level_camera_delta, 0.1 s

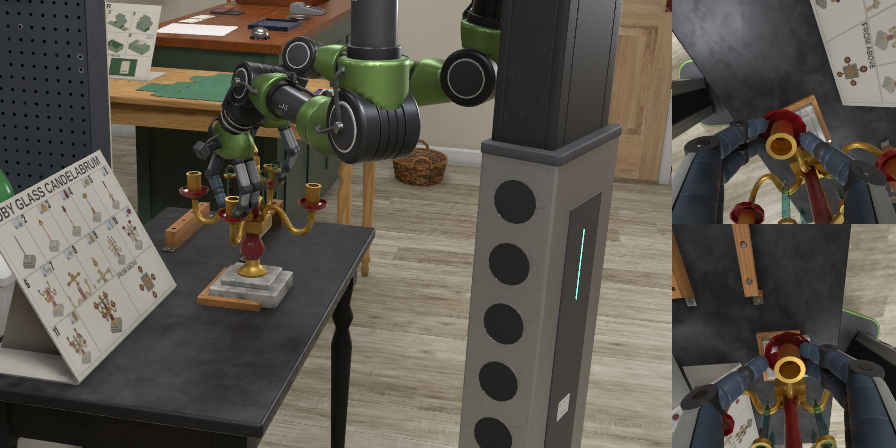R -116 532 1915, -1 100 -5, 98 0 -19, 34, tips 0 -25 145, 12 24 146, -12 27 147. L -165 532 1686, 0 100 5, -73 -3 69, 34, tips 0 26 145, 12 -26 147, -12 -25 146. Base. Camera 1491, 1 32 95, 100 -3 0

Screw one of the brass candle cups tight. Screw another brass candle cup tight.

R500500500500500500505t500499500i500505501m500500499 L500499500500500500503t500501500i500499500m500498500 B500500500
